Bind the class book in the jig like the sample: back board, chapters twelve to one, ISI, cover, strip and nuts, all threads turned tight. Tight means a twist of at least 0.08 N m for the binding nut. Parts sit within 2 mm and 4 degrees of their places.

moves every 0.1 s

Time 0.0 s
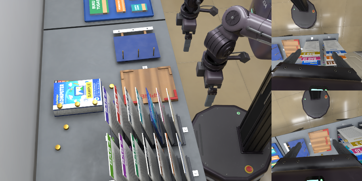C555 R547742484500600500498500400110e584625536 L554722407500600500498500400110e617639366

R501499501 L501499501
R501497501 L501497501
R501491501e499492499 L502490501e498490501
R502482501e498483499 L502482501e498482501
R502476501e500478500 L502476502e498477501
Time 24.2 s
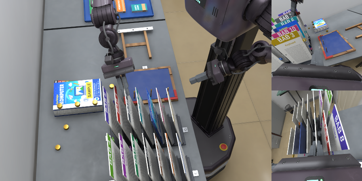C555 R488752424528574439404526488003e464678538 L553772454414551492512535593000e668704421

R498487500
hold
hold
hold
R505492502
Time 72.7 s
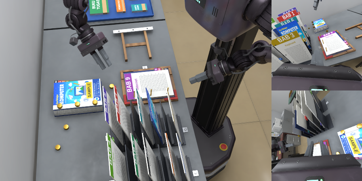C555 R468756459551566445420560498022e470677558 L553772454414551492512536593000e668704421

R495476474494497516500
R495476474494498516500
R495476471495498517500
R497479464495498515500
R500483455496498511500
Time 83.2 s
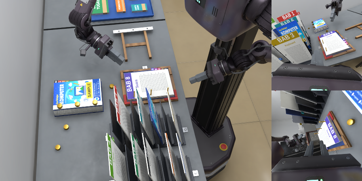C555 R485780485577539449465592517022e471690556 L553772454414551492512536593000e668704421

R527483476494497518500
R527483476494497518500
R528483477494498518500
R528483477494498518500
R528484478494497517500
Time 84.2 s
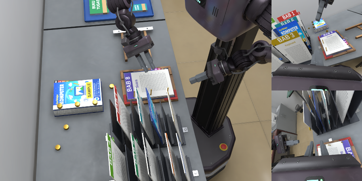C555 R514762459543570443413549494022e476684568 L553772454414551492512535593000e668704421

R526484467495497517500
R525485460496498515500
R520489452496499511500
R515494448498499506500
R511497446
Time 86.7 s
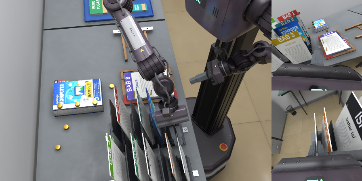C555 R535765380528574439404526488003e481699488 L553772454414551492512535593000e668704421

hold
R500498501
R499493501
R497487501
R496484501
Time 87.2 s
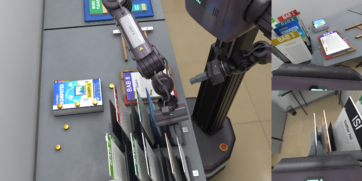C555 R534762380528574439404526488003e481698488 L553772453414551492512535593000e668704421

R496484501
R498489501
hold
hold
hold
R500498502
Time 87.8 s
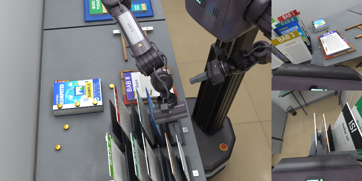C555 R534759379528574439404526488003e480696488 L553772453414551492512535593000e668704421

R502495502
R505488503
R505477507
R497464513
R491460523
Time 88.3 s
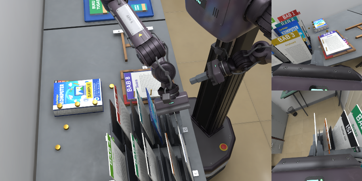C555 R534746383527574439404526488003e477692490 L553772453414550492512535593000e668704421

R488468535
R489480545
R491491552
R493498555
R494500556
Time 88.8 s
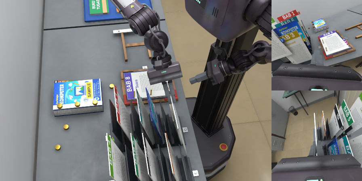C555 R529739406527574438404526488003e467689511 L553772454414551492512535593000e668704421

R494500556
R493501556
R492501556500498500500e500493561
R491501555499495499500e506488566
R490502553498490499500
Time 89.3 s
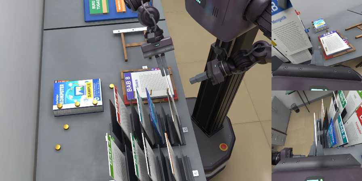C555 R524739439531573439405526483003e466686543 L553772454414551492512535593000e668704421

R487502550496485499500
R483503547495483499500
R477505545495483500500
R472507542497484498500
R471510537499488494500
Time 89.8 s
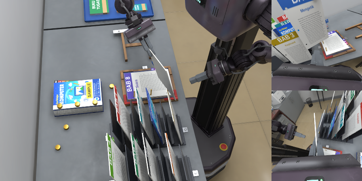C555 R512742464551567446416526453003e479678573 L553772454414551492512536593000e668704421

R475512527502493490500
R481513514506499486500
R485513505508504484500
R487513502509505484500
R488513503509505484500
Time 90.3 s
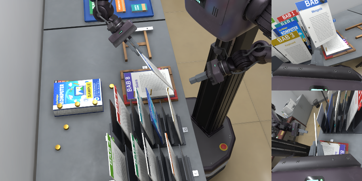C555 R502749470567556452426554460003e478680572 L553772454414551492512535593000e668704421

R488512503509505484500
R488513503509505485500
R488514503508505485500
R490516505508505484500e492509483
R492519507509504484500
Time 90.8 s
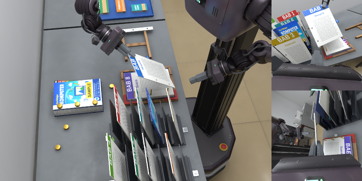C555 R495758473578541453444580477003e474685563 L553772454414551492512535593000e668704421

R495522508508504484500
R498525509508505484500
R498527511509505485500
R498528511509505485500
R499527511508505484500
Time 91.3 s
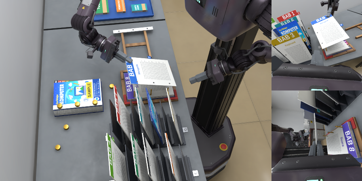C555 R493773478584523451471595495003e472694552 L553772454414551492512536593000e668704421

R499528511508504484500
R499529510509504484500
R498528509509505485500
R498526508507504488500
R500522505503502493500
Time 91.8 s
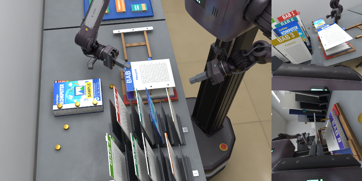C555 R491787483584508447496599510003e473706533 L553772454414551492512535593000e668704421

R501515502
R501507501
hold
hold
hold
R501499500500500499500
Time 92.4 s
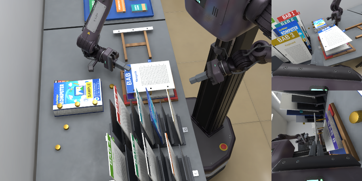C555 R491791484584507447499599510003e475710530 L553772454414551492512535593000e668704421

hold
R502499500
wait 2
R502499500
R503499500501500500500
R503500500
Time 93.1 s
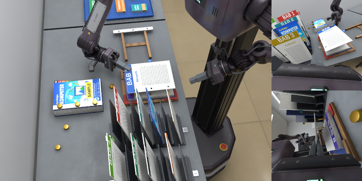C555 R492791484584507447499599512003e475710530 L553772454414551492512535593000e668704421

R502501500
R501503500
R501504500
R501505500502501500500
R501506500505501501500
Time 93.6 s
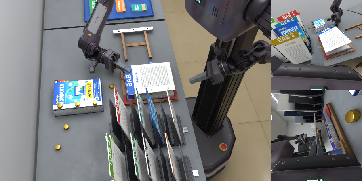C555 R492794483584508446499599514003e476712529 L553772454414551492512535593000e668704421

R501506499507500501500
R501507498508500501500
R501507499507500501500
R502505499506500501500
hold
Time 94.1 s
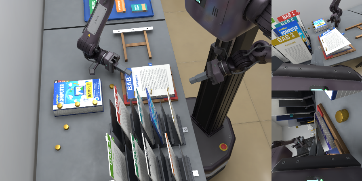C555 R492797483584517448497596527003e476712529 L553772454414551492512535593000e668704421

R501500500
hold
hold
R501499500500500500519
hold
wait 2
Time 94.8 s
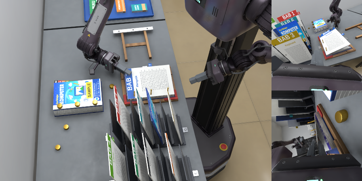C555 R492798483584517448497596527018e476712528 L553772454414551492512535593000e668704421

hold
hold
R500499501
R495498504
R487496509
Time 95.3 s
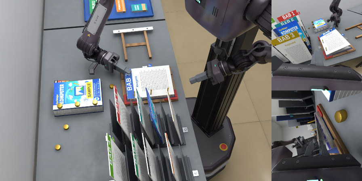C555 R491797483584517448497596526022e476712528 L553772454414551492512535593000e668704421

R475493515
R468487520500500502500
R473475516499500508500
R484466508498500513500
R497467496496499515500
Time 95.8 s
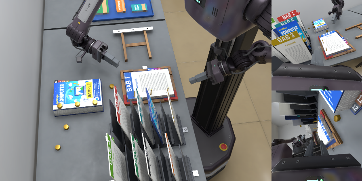C555 R477787491581525448487596525022e470700536 L553772454414551492512535593000e668704421

R507473486495497516500
R510477479495496517500
R510480477494497518500
R510481476494497517500
R510481476494497517500
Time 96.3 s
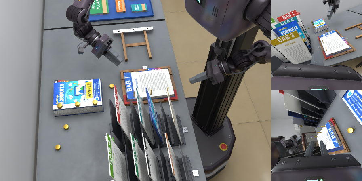C555 R481775480573545449455588514022e473690558 L553772454414551492512536593000e668704421

R511481476494498517500
R511480477495498517500
R511480477495498517500
R510481476494497516500
R510481476494497516500
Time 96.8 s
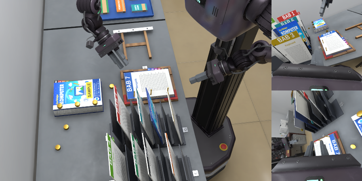C555 R486765467558561446429570503022e475685566 L553772454414551492512536593000e668704421

R510481476494497517500
R510480476494497517500
R511480477495498517500
R510479476495498517500
R510480474494497516500
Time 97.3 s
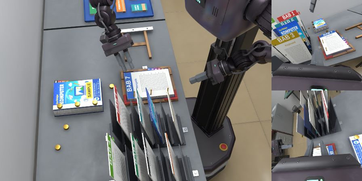C555 R491754454539572442410543493022e475683566 L553772454414551492512536593000e668704421

R511483466495497514500
R510486457496498511500
R510493451498499507500e483508455
R509500452
R510511465
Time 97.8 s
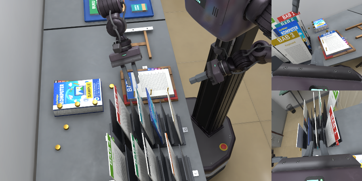C555 R496749430528574439404526488022e467687546 L553772454414551491512535593000e668704421

R511521480
R509522493
R506516500
R503509502
R501503501
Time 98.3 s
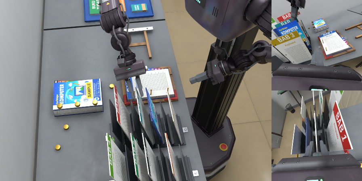C555 R499758425528574439404526488022e468692540 L553772454414551492512535593000e668704421

hold
hold
R501499501500500500478
hold
hold
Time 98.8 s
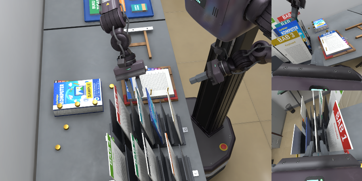C555 R499758425528574439404526488015e468693540 L553772454414551492512535593000e668704421

hold
hold
hold
R500498500
R499493500
R497487500
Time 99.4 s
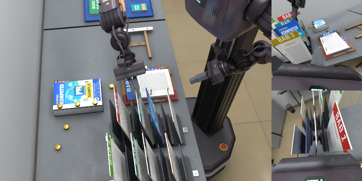C555 R499757425528574439404527488003e467692540 L553772454414551492512535593000e668704421

R497484500
R497485500
R498490500
R500496501
hold
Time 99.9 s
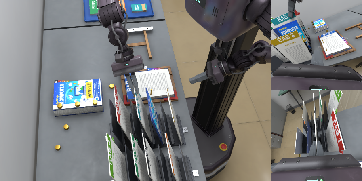C555 R498752425528574439404526488003e467690540 L553772454414551492512535593000e668704421

hold
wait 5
R504493503
R507485506
R503477519
R496476533
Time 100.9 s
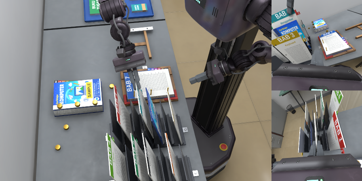C555 R499746428528574439404526488003e467687544 L553772454414551492512535593000e668704421

R493484546
R493494552
R494499554
R494500553
R494501552500500498500
